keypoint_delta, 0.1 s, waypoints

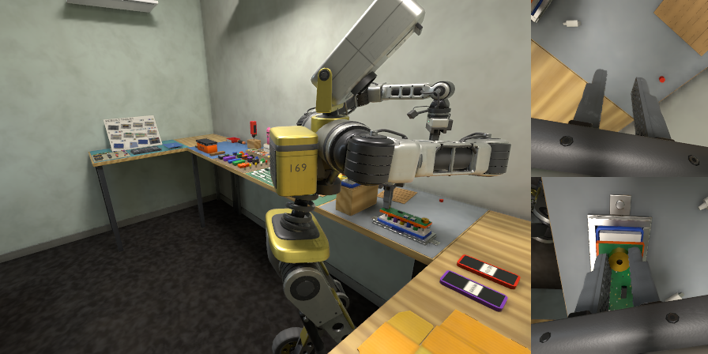R 428 421 860, 0 100 0, 62 0 78, 19. L 599 247 929, 1 100 0, 38 0 92, 27. Base. Camera 498, -1 33 94, 100 4 0

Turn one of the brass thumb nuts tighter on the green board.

R500500500511500516489499485 L500500500498499498498499499 B500500500
